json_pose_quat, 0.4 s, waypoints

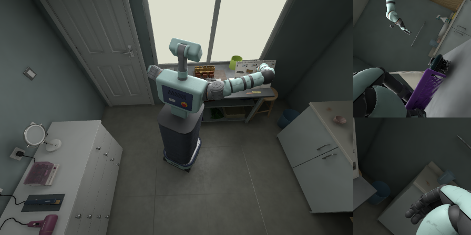R 545 -555 1070, 12 0 -99, 48 -87 6, 30, tips 13 18 104, 17 60 105, 4 61 105. L 429 223 795, 42 -51 -75, -17 77 -62, 0, tips 13 -32 104, 18 -42 105, 3 -42 106. Base. Camera -684 -330 1996, 49 28 -82, 45 -89 -4
{"right": {"position": [0.545, -0.555, 1.070], "rotation": [0.015, 0.967, 0.250, 0.057], "gripper": 0.030, "thumb": [0.013, 0.018, 0.104], "index": [0.017, 0.060, 0.105], "middle": [0.004, 0.061, 0.105]}, "left": {"position": [0.429, 0.223, 0.795], "rotation": [0.178, -0.151, 0.923, -0.306], "gripper": 0.000, "thumb": [0.013, -0.032, 0.104], "index": [0.018, -0.042, 0.105], "middle": [0.003, -0.042, 0.106]}, "base": [0.000, 0.000, 0.000]}

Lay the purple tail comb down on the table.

{"right": {"thumb": [0.013, 0.017, 0.104], "index": [0.017, 0.061, 0.105], "middle": [0.004, 0.061, 0.106]}, "left": {"position": [0.429, 0.222, 0.775], "rotation": [0.181, -0.148, 0.924, -0.301], "thumb": [0.012, -0.043, 0.100], "index": [0.017, -0.036, 0.104], "middle": [0.003, -0.038, 0.104]}}
